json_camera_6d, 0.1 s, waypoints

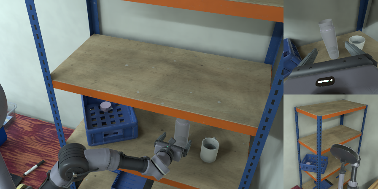R 159 204 1369, 38 -27 88, 91 25 -32, 110. Camera 1150, 0 -79 -62
{"arm": {"position": [0.159, 0.204, 1.369], "rotation": [0.136, -0.929, -0.344, 0.914, 0.251, -0.318], "gripper": 0.110}}

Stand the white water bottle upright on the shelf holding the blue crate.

{"arm": {"position": [0.150, 0.205, 1.346], "rotation": [0.148, -0.939, -0.310, 0.917, 0.247, -0.313], "gripper": 0.110}}
